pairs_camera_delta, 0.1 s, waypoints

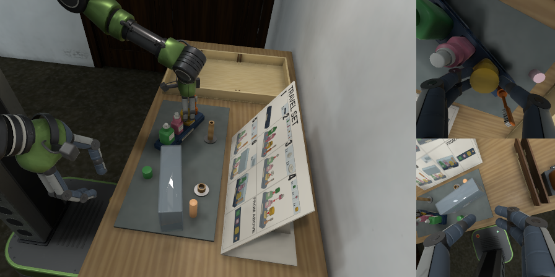R -216 77 520, 38 60 71, -34 80 -50, 31, tips 0 -25 145, 12 23 146, -12 24 147. L -73 -92 971, -4 72 69, -18 -68 71, 38, tips 0 27 145, 12 -28 147, -12 -28 147. Base. Camera 713, 5 -69 -72

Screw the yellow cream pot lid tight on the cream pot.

R: position x=+0 y=+1 z=+0 rotation rx=-0.2 ry=+0.0 rz=-0.1 grip=-1 thumb thumb_x=+0 thumb_y=+0 thumb_z=+0 index index_x=+0 index_y=+0 index_z=+0 middle middle_x=+0 middle_y=+0 middle_z=+0 | L: position x=-1 y=+0 z=+0 rotation rx=-0.1 ry=-0.5 rz=-0.3 grip=-14 thumb thumb_x=+0 thumb_y=-1 thumb_z=+0 index index_x=+0 index_y=+1 index_z=+0 middle middle_x=+0 middle_y=+1 middle_z=+0 | base forward=+1 left=+1 turn_left=+0.0
